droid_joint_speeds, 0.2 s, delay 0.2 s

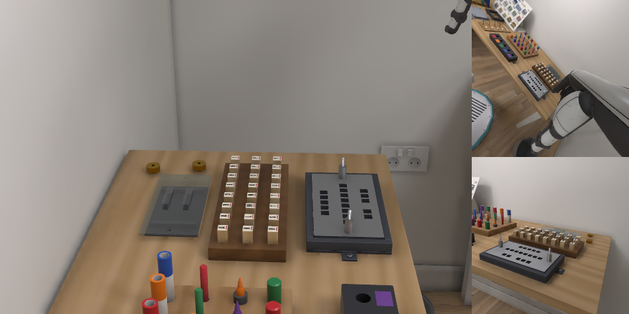R joints 103 5 91 -2 114 -141, 88 -448 312, 0 0 -100, 100 0 0, 97, tips 21 -16 175, 22 143 178, 9 62 105, -14 57 94, -30 56 84. Torso joints 453. Base. Camera 844 568 642, -25 -86 -44, -96 28 -2

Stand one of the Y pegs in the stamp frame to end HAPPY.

[0.00, 0.00, 0.00, 0.00, 0.00, 0.00, 0.28, 0.000, 0.000, 0.000, 0.000, 0.000, 0.000, 0.000, 0.000, 0.000, 0.000, 0.000, 0.000, 0.000, 0.000, 0.000, 0.000, 0.098, -0.024, 0.00]
